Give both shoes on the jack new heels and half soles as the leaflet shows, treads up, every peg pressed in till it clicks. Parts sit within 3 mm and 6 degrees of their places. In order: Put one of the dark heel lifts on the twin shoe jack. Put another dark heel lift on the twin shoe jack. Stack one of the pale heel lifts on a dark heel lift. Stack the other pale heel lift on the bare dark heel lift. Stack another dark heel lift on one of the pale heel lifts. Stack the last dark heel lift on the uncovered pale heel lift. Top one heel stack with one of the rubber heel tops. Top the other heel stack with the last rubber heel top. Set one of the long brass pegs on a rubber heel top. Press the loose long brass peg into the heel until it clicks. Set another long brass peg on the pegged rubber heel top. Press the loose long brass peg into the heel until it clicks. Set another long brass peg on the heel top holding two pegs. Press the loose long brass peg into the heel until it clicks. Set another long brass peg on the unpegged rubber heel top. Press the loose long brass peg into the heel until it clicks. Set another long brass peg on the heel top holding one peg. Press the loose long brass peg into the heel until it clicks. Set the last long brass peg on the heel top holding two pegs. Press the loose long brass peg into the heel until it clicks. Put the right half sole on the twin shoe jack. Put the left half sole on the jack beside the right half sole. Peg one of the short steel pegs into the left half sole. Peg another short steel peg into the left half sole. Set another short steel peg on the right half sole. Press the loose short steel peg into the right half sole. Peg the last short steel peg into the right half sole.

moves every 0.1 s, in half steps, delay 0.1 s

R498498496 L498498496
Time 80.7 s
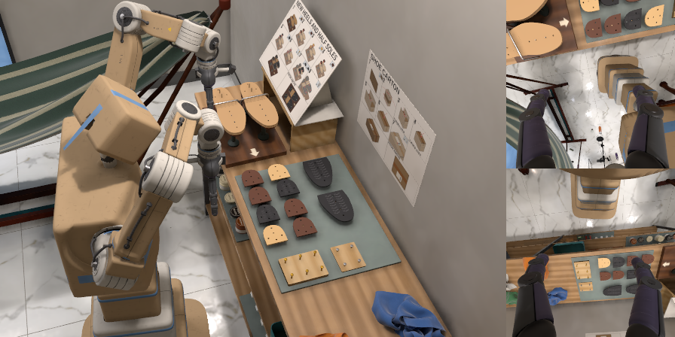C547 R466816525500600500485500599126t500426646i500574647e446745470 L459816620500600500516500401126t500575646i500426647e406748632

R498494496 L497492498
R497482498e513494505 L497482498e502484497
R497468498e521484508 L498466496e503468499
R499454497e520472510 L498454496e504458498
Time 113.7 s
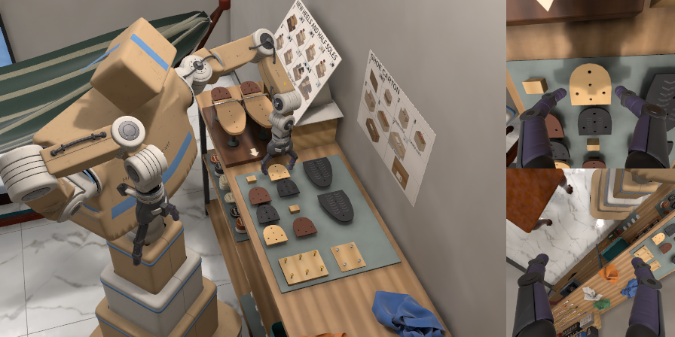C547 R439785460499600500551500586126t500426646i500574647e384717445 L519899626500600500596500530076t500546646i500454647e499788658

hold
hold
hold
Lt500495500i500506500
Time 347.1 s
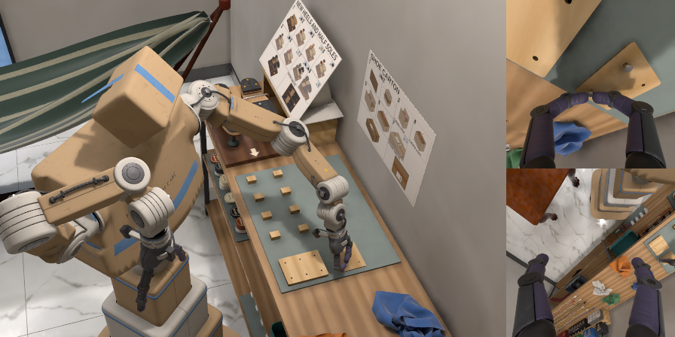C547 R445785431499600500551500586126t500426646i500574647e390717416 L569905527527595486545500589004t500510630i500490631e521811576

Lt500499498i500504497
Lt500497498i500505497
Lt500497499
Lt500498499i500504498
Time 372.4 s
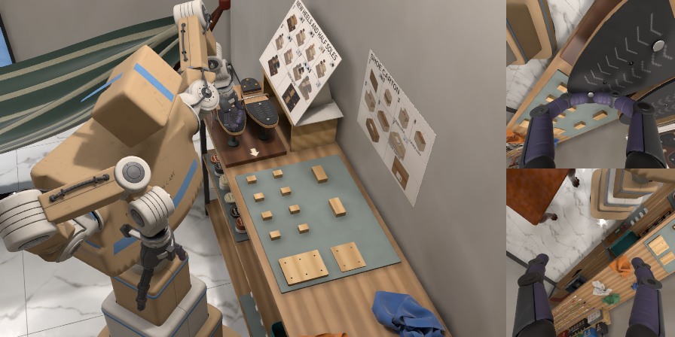C547 R445785432499600500551500586126t500426646i500574647e391717416 L481873655527595486545501589007t500513629i500489630e447754644

L500486498t500501500i500498500
hold
hold
Li500499500
Lt500495500i500505500
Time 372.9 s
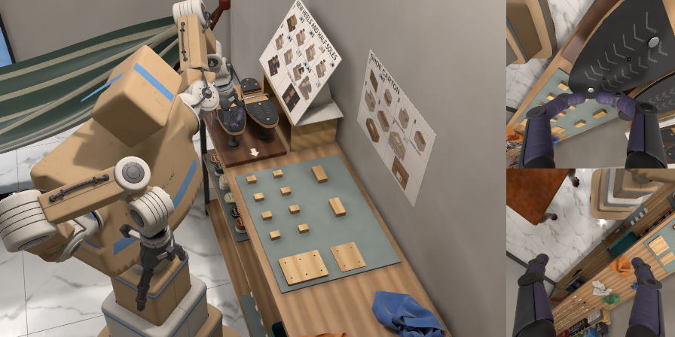C547 R444785431499600500551500586126t500426646i500574647e391717416 L481871655527595486545501589013t500515629i500485630e447752644

Li500505500
hold
Lt500497500i500505500
Lt500497500i500505500
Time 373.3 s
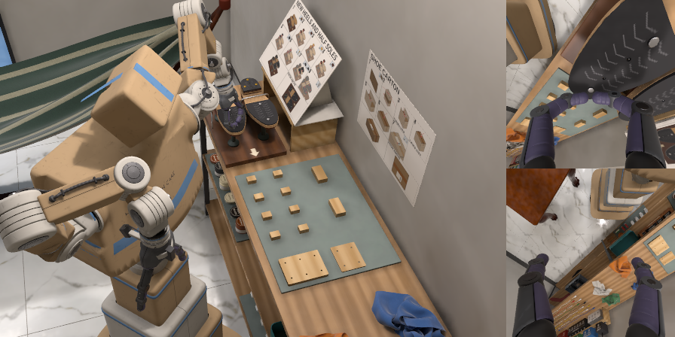C547 R444785431499600500551500586126t500426646i500574647e391717416 L481871655527595486545501589004t500510629i500490630e447752644

Lt500497500i500505500
L498498498t500497500i500504500
L498502498t500501500i500501499
L498506498t500499499i500504498
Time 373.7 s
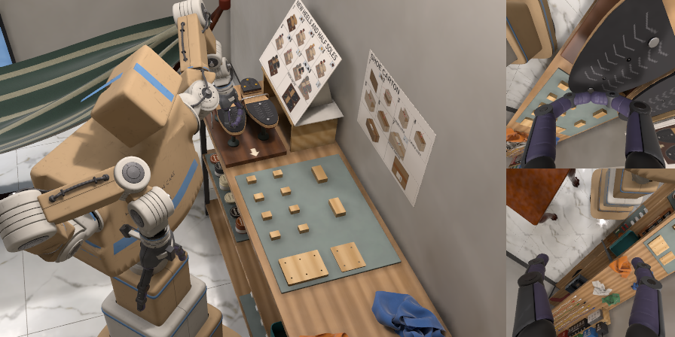C547 R444785431499600500551500586126t500426646i500574647e391717416 L481871655527595486545500589000t500508630i500494631e447752644

L498508498t500498499
L500508498t500497498i500505497
L500506498t500497499
Lt500495498i500508496
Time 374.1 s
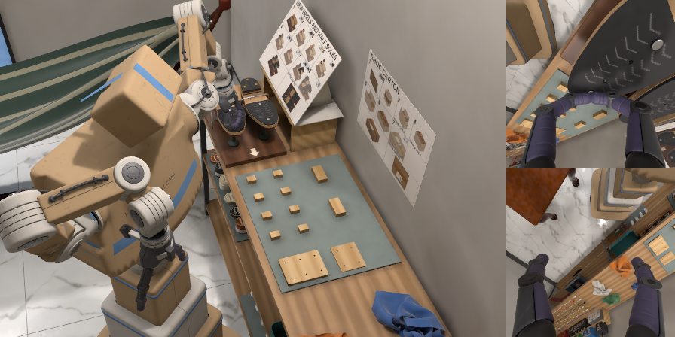C547 R444785431499600500551500586126t500426646i500574647e391717416 L481872655527595486545500589000t500507629i500495629e447753644

L498504498t500494498i500509495
hold
L498500498t500495498i500509496
L498482498t500503502i500500501
L498460500t500517506i500482507
L495444507500500502500t500525508i500469508
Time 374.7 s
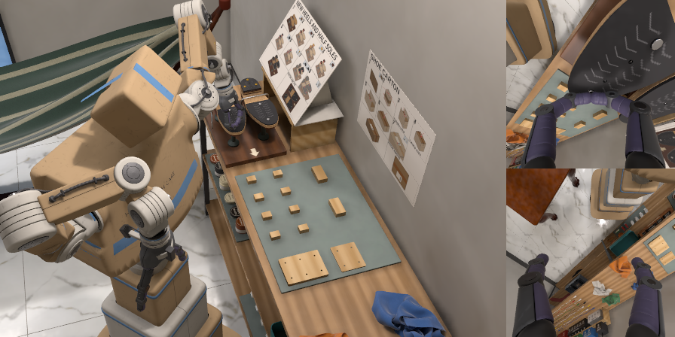C547 R445785432499600500551500586126t500426646i500574647e391717416 L481871655527595486545500589000t500508629i500495630e447753644

L490438516503500504500t500526506i500470506
L484440531505500509500
L479442546506500513500
L476446552506500515500
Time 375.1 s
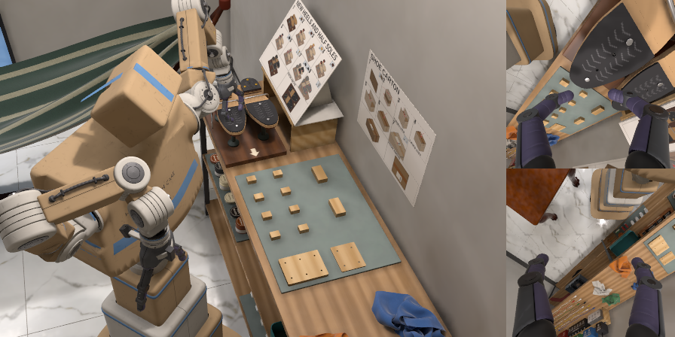C547 R444785431499600500551500586126t500426646i500574647e391717416 L479860659523597488545500589054t500536637i500465638e448743639

L474446555508500515500
L476446552509500517500
L474444553509500517500
L474444555509500517500
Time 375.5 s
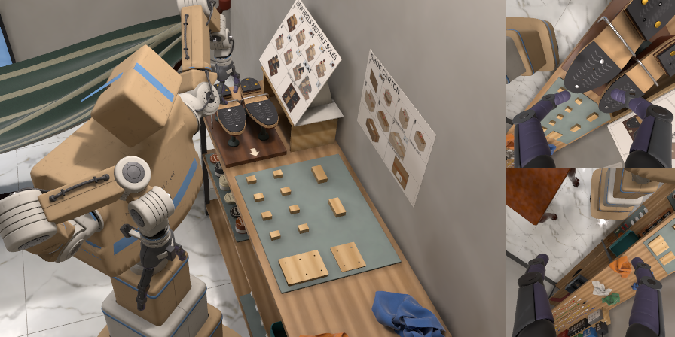C547 R444785432499600500551500586126t500426646i500574647e391717416 L474849670512599494545500589059t500538637i500462638e452736636

L476448552508500515500
L481462537506500511500
L489478520503500506500
L495492507
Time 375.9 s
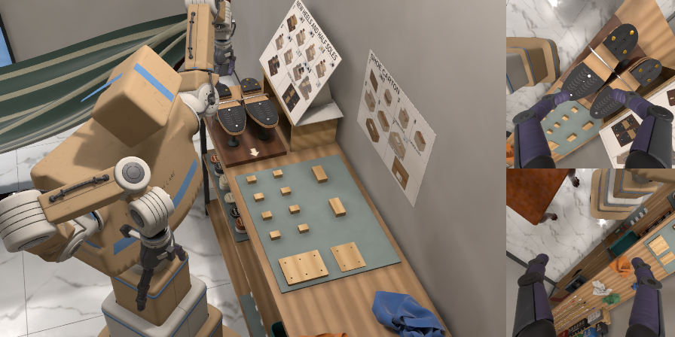C547 R445785431499600500551500586126t500426646i500574647e391717416 L470839681501600499545500590059t500538637i500462638e457733633

L496496503502500502500
hold
hold
hold
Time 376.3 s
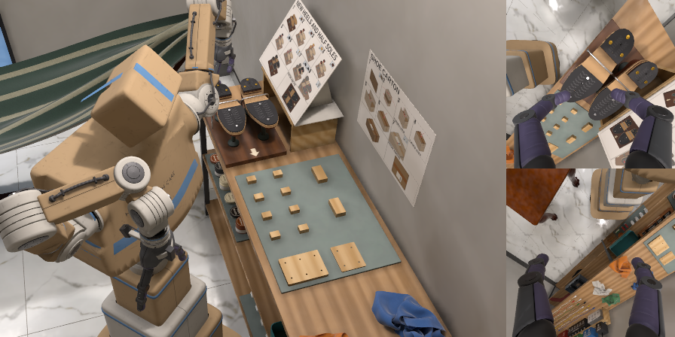C547 R444785431499600500551500586126t500426646i500574647e391717416 L469838682500600500545500590059t500538637i500462638e458733633

hold
hold
hold
hold
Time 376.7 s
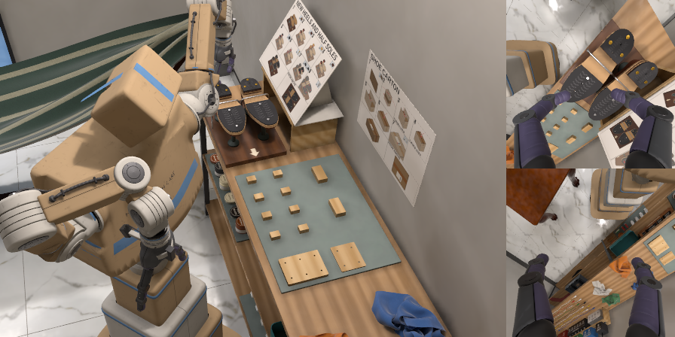C547 R444785431499600500551500586126t500426646i500574647e391717416 L469838682500600500545500590059t500538637i500462638e458733633

hold
hold
hold
hold
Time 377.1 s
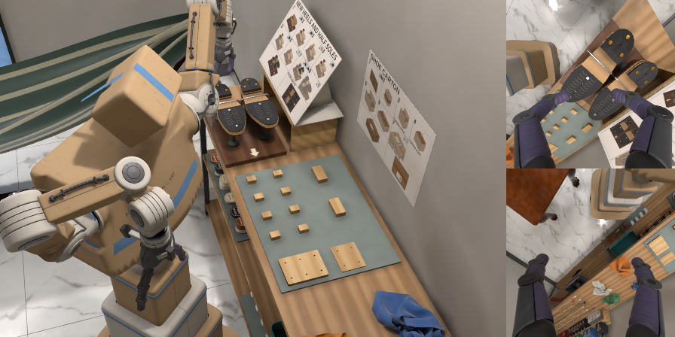C547 R444785431499600500551500586126t500426646i500574647e391717416 L469838682500600500545500590059t500538637i500462638e458733633

done
